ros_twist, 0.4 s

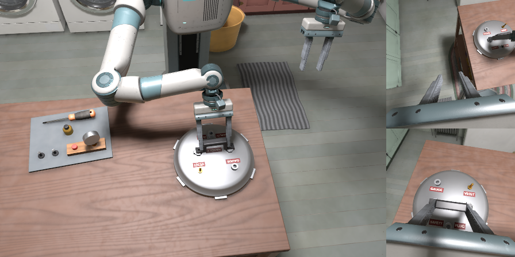R 662 -68 74, 48 -1 -88, -9 -100 -3, 87. L 517 311 244, 34 -11 -93, -16 -99 5, 52. Base. Camera 1210 -301 1109, -52 14 -85, 22 97 3

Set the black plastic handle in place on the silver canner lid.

right_twist: {linear: {x: 0.000, y: -0.008, z: -0.003}, angular: {x: -0.04, y: 0.00, z: 0.00}}
right_gripper: {position: 0.077}
left_twist: {linear: {x: 0.000, y: 0.000, z: 0.000}, angular: {x: 0.00, y: 0.00, z: 0.00}}
left_gripper: {position: 0.052}
cmd_vel: {linear: {x: 0.000, y: 0.000}, angular: {z: 0.000}}
